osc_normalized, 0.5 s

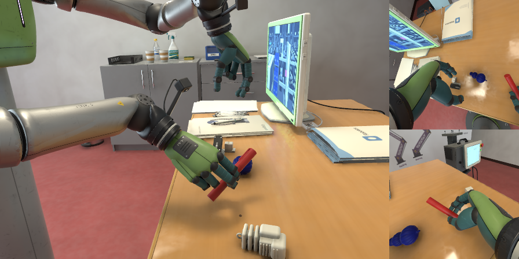R 586 -11 60, 46 43 -77, 70 -72 1, 12, tips 16 32 124, 24 60 125, 7 59 125, -10 43 56, -22 42 51. L 575 173 207, -20 -22 -95, -70 -65 30, 60, tips 15 -9 125, 24 -84 126, 6 -84 126, -10 -40 66, -21 -39 60. Camera 639 -523 333, -21 93 -31, 98 21 -5

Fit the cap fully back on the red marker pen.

[0.057, 0.004, -0.013, -0.287, 0.402, -0.200, 0.99, 0.000, 0.000, 0.000, 0.000, 0.000, 0.000, 0.000, 0.000, 0.000, 0.000, 0.000, 0.000, 0.000, 0.000, 0.000, -0.075, 0.393, 0.156, 0.074, -0.148, -0.391, -0.24, 0.000, 0.000, 0.000, 0.000, 0.000, 0.000, 0.000, 0.000, 0.000, 0.000, 0.000, 0.000, 0.000, 0.000, 0.000]
